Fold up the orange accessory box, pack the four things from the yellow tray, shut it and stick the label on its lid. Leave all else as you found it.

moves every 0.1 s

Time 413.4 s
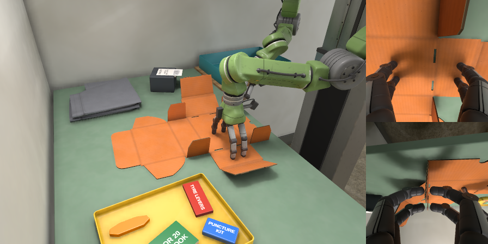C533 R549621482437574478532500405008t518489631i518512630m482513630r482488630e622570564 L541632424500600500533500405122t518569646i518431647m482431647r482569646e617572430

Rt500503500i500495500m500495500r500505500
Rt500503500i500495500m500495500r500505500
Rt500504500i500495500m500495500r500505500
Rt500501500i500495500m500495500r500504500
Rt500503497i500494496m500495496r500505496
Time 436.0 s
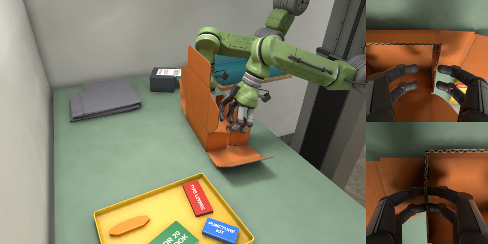C533 R523627472497600499531500405000t519491630i518506630m482507630r482492630e588576515 L540615424464593489528500404040t518530631i518474631m482473631r482528632e638576432

L513466483502499492500t500509504r500509503
Ri500489494r500511493 L520480473504499486500
L525491466505499483500
L527495463505498482500i500499500
L526497464504498482500
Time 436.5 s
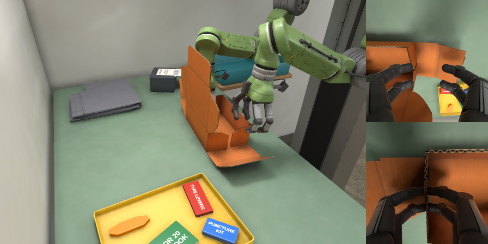C533 R523627472497600499531500405000t519491630i518506630m482507630r482492630e588576515 L552607409488599497530500405054t518535635i518466635m482465635r482535635e631571430

L524497468504499484500
L516499480503499490500
L508500492
hold
hold
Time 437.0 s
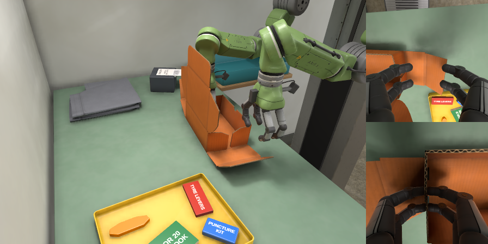C533 R523627472497600499531500405000t519491630i518506630m482507630r482492630e588576515 L558606402500600500531500405054t518535635i518465635m482465635r482535635e627566428

L500500484500500500500
L500501467501500500500
L500501455503500501500
L500502452503501501500
L501503450503501501500
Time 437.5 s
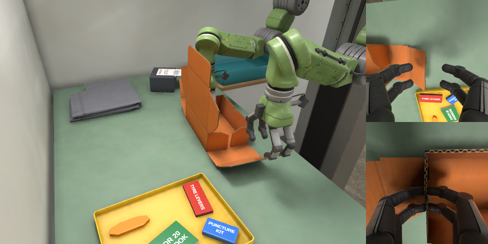C533 R523627472497600499531500405000t519491630i518506630m482507630r482492630e588576515 L558607383499600505530505405054t518535635i518465635m482465635r482535635e621565423

L501505452503500501500
L501513459503500502500
L501522469503500502500
Rt500506497m500488492r500512492 L501530482503500501500
L501535492503500501500
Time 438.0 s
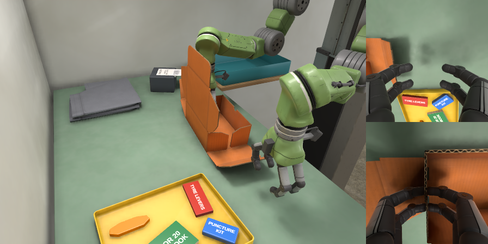C533 R523627472497600499531500405000t519491630i518506630m482507630r482492630e588576515 L558618366497599512530512405054t518535635i518465635m482465635r482535635e615566412

L501537498503500502500
L500535501503499502500
L498527509503499502500
L496518516503500502500
L495506520507500503500
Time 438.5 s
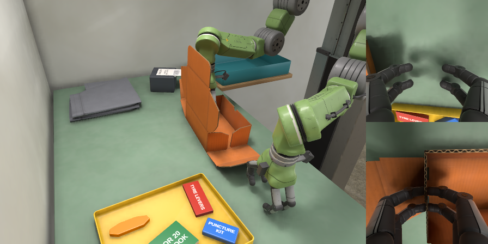C533 R523627472497600499531500405000t519491630i518506630m482507630r482492630e588576515 L557633370494598519530520407054t518535635i518465635m482465635r482535635e615571412

L495498521511500504500
L494493523514500505500
L493492527516500505500
L492486530515500504500
L491479532513500504500
